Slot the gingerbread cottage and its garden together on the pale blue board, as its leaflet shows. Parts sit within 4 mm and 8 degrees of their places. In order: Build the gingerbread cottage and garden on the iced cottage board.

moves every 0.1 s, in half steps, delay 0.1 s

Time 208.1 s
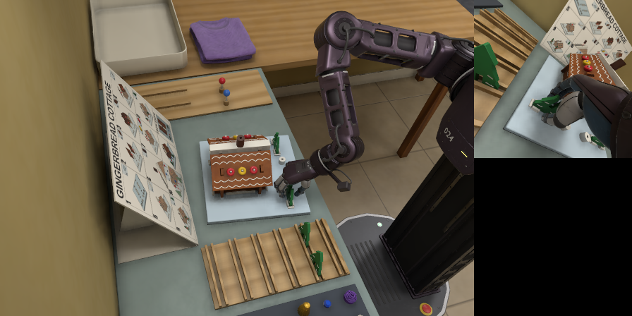C551 R545713392493600499400493497025t512521605i520558605m506558605r492534552l482533547e564631447

R501470498r500500502l501500501
R505450491500498500500r500500502l501500501
R509434476l500500501e512450496
R514438450500496500500l500500501e513454466
R523458421501492498500r500500501l500500502e508476437
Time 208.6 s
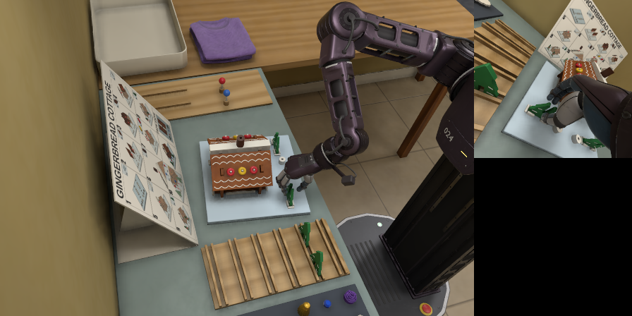C551 R546704390493600499400493496024t512521605i520558606m506558605r492534555l482533548e566625448

R526474401501490498500e507488424
R528484395501490498500e510498414
R528488395500490500500e512506415
R529490398500490500500e515510418
R528492406500490500500e519510426
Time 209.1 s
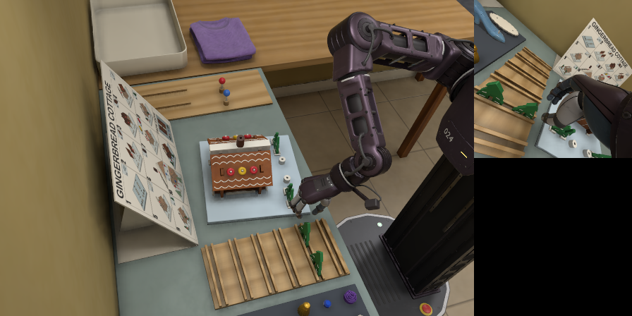C551 R552697366495600499401495488024t512521605i520558606m506558605r492534556l482533550e568622428

R525494415498490499500e513524441
R519498437498494499500e504538461
R513506460e500534477
R508508479500498500500e500522487
R503504492
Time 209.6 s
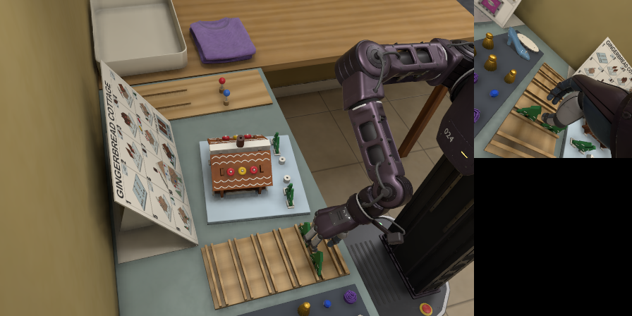C551 R557696347496600499402496482024t512521605i520558606m506558605r492534556l482533550e571628414

hold
hold
R503512499e494518504
R501524498497500501500e490540505
R499528497e490544505
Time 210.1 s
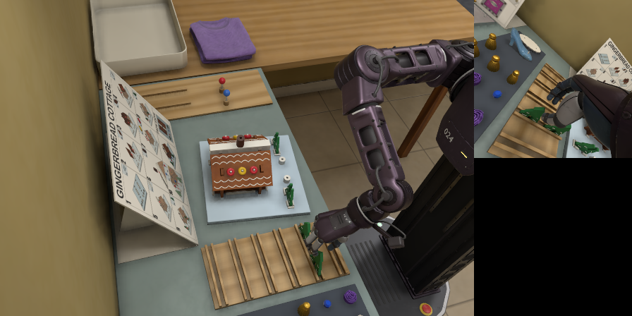C551 R557698346496600499402496481024t512521605i520558606m506558605r492534556l482533550e571631414

R500524500e493538502
R502518501e496528500
R502512501e497522501
hold
hold
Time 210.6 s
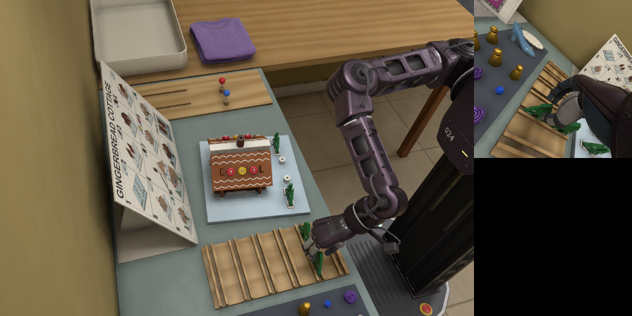C551 R557704346495600498402495482024t512521605i520558606m506558605r492534556l482533550e569639415

hold
hold
Rt500505500i500494500m499495500
hold
Rt500505500i500494500m500495500
Rt500505500i500494500m500495500
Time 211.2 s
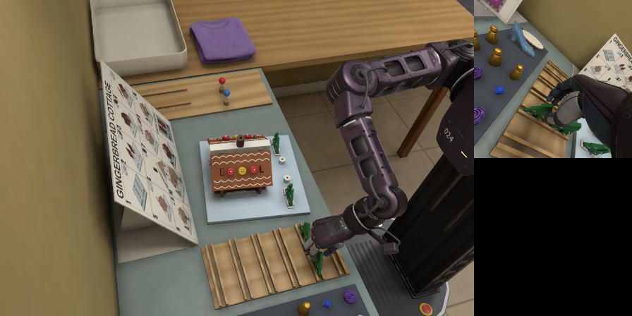C551 R557704346495600498402495482017t512524605i520553606m505554605r492534556l482533550e569640415

Rt500504500i500494500m500495500
Rt500505500i500493500m500495500
Rt500505500i500493499m500495500
Rt500501500i499496499m500495500
Rt500504499i499497499m500499499
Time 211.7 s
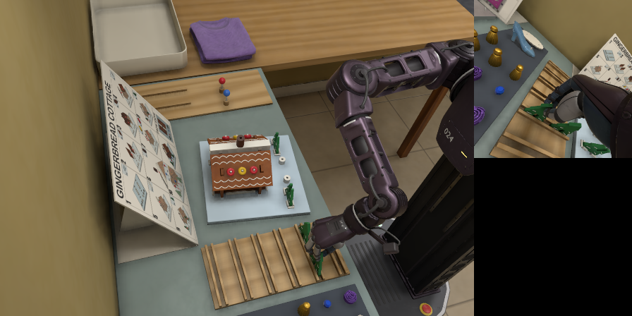C551 R557704346495600498402495482005t512529605i521545606m505547606r492534556l482533550e569640415

Rt501509496i498496498m500498498r500500499l500500499
Rt502513496i499495498m500497498r500500497l501500498
Ri499494498
Rm499496498l501500498
Rt501510497r500500498l500500498
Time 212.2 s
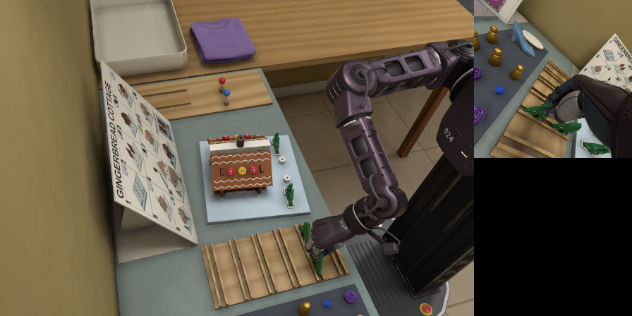C551 R557704346495600498402495482003t512531605i521545606m506547605r492534553l483533548e569640415

R503492499r500500498l500500498
R502478501
R510468514500494500500r500500498l500500498e496470516
R521464540500486500500e495440537
R528466568502478501500e492430563
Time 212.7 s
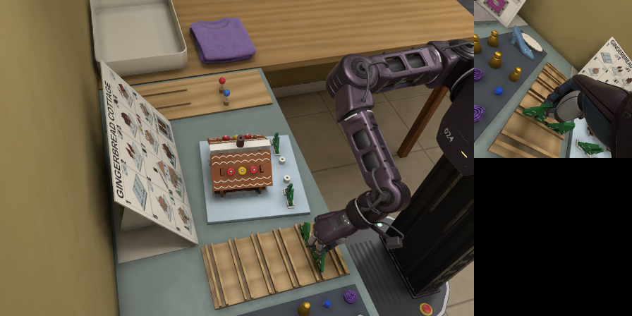C551 R558699348495600498402495479003t512530605i521545606m505547605r492534550l482533545e569637416

R527470589503470499500r500501498l500501498e487444591
R518476596501464498500e486462612
R508482593501462498500
R500484585503460499500
R496486580503460499500r500501499l500501499
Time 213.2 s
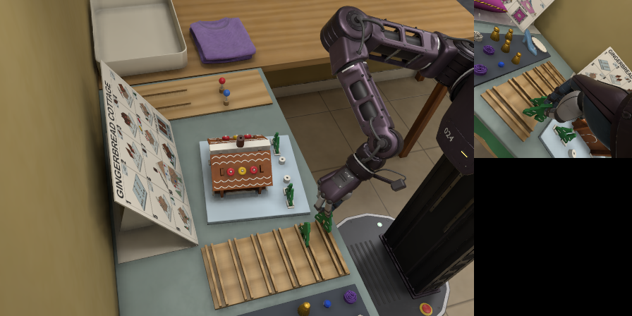C551 R562692372496600497415495448003t512530605i521544606m505547605r492534548l482534543e566624446

R492486574503460499500
R487488570501462498500e526490608
R483488568501460498500
R481490568501460498500
R478490566503462499500
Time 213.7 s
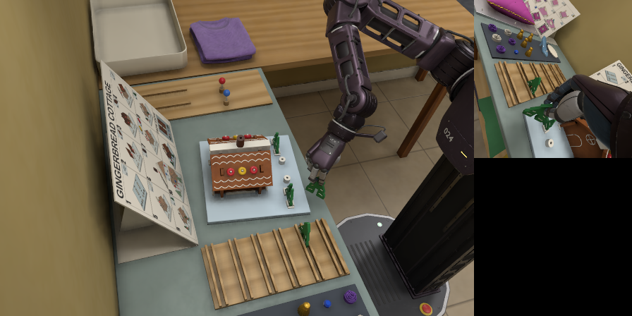C551 R559690390498600497436496423003t512530605i521544606m505547605r492535547l482535542e571622469

R476490564502462501500e537506573
R473490562500460500500e534530575
R469492565500460500500e532544569
R468492569500460500500
R467492573502460501500
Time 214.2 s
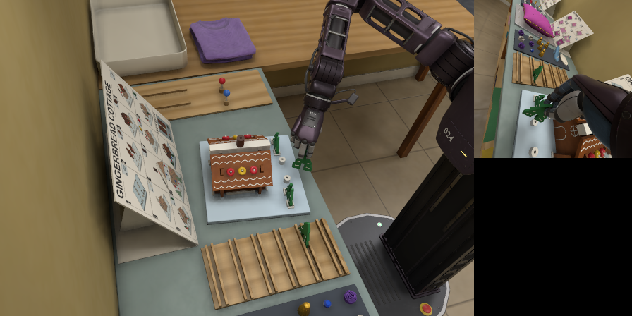C551 R550687409499600496469496405003t512530605i521544606m505547605r492535547l482535542e582628492

R465490577500460500500
R461490582500460500500
R462492580500464500500
R467494571500472500500
R477498556500482500500t502511496i497493497r499501499
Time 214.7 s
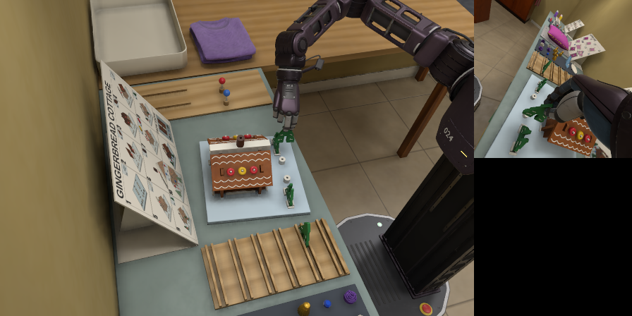C551 R541685428501600495498495400003t512530605i521544606m505547605r492535547l482535542e586635499

R487504536502490501500
R495506519502494501500e500498500
R500504506
hold
hold
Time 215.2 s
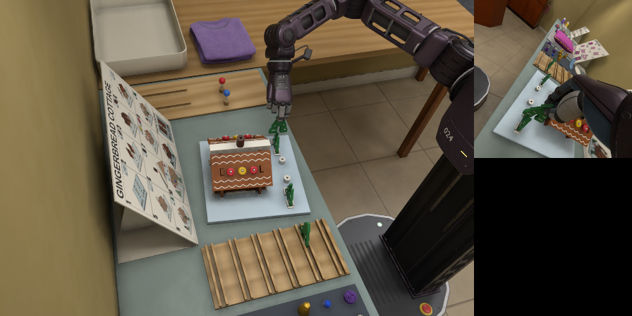C551 R538686436501600496506495400003t512530604i520544606m505547605r491536547l482535542e586637500

hold
R500504494501506498500
R499514491501510496500
R501530492
R501540496
R503534499
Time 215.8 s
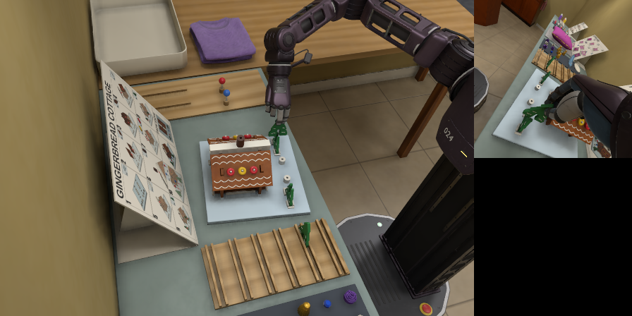C551 R538689434503600496501496400003t512530604i520544606m505547605r491536547l482535542e586638499

R503524499
R503518499
R503518499
R501524498
R501530498
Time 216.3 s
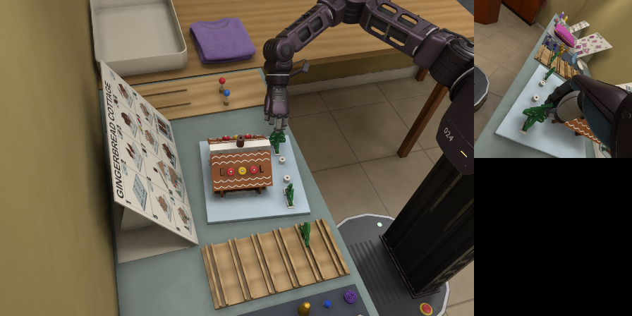C551 R538697435503600496501496400003t512530604i520544606m505547605r491536547l482535542e585641499

R503524499i499494498
R502516501
hold
R503502499
hold
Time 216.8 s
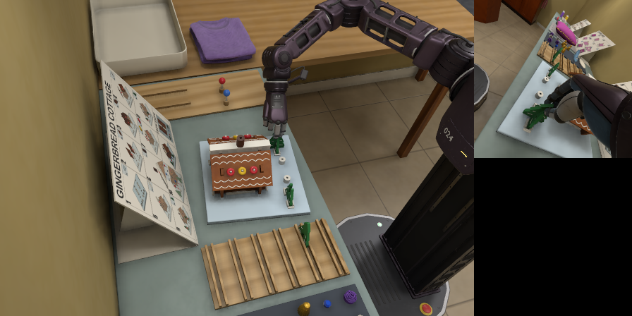C551 R538702435503600496501496400003t512531604i520545606m505547605r491536547l482535542e585643498

hold
hold
Rt501505499i499497499m500498499
Rt500499500i500499500m500499500
Rt500498500i500502500m500502500
Rt500496500i500505500m500504500
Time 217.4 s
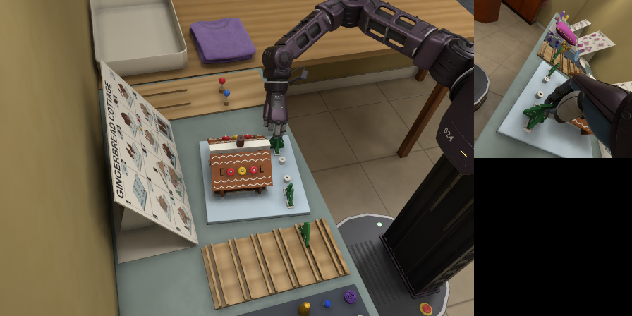C551 R538702435503600496501496400006t512528605i520545606m505548605r491536547l482535542e585643498

Rt500491500i501516500m500511500r500500501l500500501
Rt501492500i500512500m500509500r500498505l500499503
Rt501496500i499507499r500499504l501498505
Ri499501499r500499506l500499503
Rl501498503
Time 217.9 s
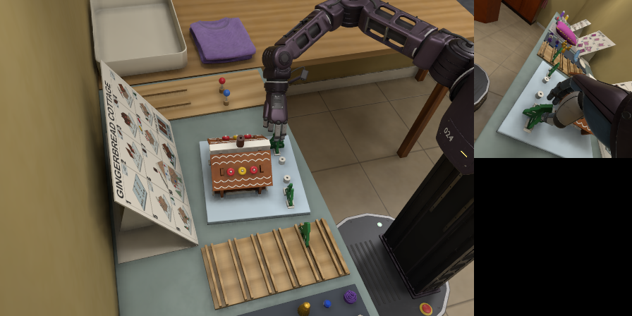C551 R538702435503600496501496400025t513521605i520558606m505558605r491535551l482533546e585643498

Ri500499500r500499503l501499502
R501486498l501499502
R501466498r500500501e502482501
R505446487500506500500l500500501
R510436467502514501500
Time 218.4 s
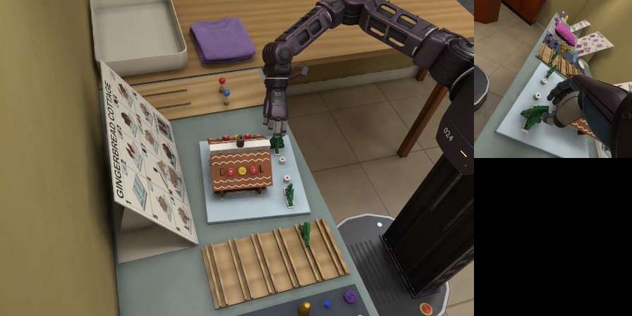C551 R538696434503600496500496400024t513521605i520557605m505558605r491534555l482532549e585640499

R511442448502524501500
R513464430502532501500l500501501
R516484423502538501500e487464478
R518492423500540500500
R516494427499540502500
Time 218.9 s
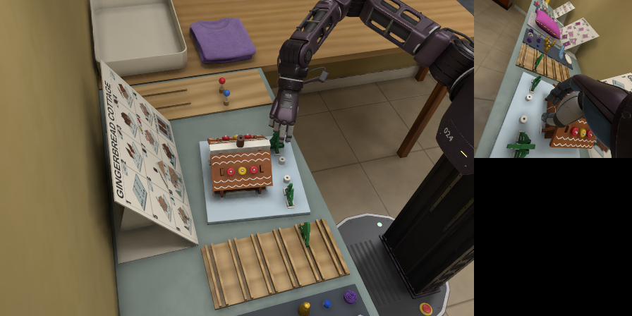C551 R541688419501600498475498403024t513521605i520557605m505558605r491534555l482533550e584633496

R518496430499542502500e478472462
R517498432500542500500e475478459
R514500433500540500500
R514500435499540502500
R515502435499542502500
